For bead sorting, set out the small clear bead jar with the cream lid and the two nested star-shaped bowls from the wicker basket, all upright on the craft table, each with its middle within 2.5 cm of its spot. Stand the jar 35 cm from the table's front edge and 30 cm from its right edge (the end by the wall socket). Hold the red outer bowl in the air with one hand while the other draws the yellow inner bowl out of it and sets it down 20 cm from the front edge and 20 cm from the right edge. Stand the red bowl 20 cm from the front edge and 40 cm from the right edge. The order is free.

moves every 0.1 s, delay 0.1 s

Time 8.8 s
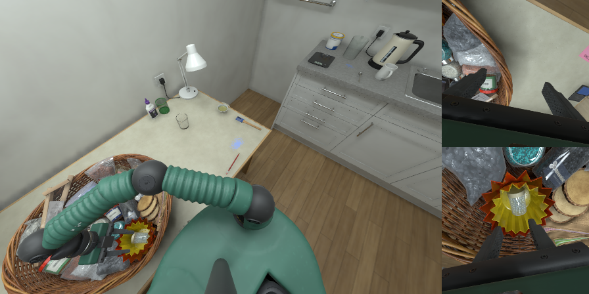C558 R409675251531595502494500600051e454594287 L365646200466594500452482414110e455540201

hold
hold
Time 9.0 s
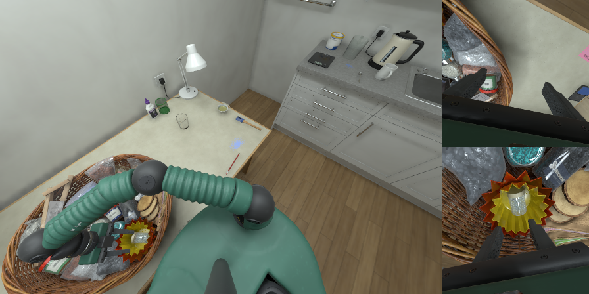C558 R409675251531595502494500600051e454593288 L365645200466594499452482414110e455540201

hold
hold
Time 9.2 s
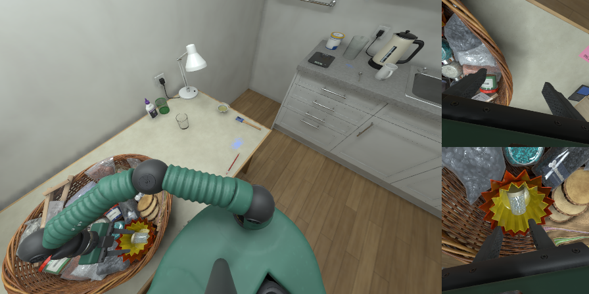C558 R409675251531595502494500600051e454593288 L365645200466594499452482414110e455540201

R501508503500501501500
R500518506500502501500
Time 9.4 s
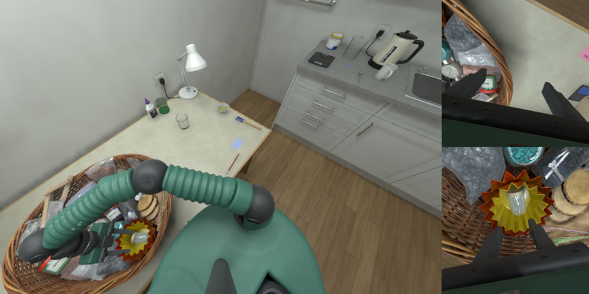C558 R409675251531595502494500600051e454593288 L365645200466594500452482414110e456540201

R500527508499503500500
R500532508499503500500
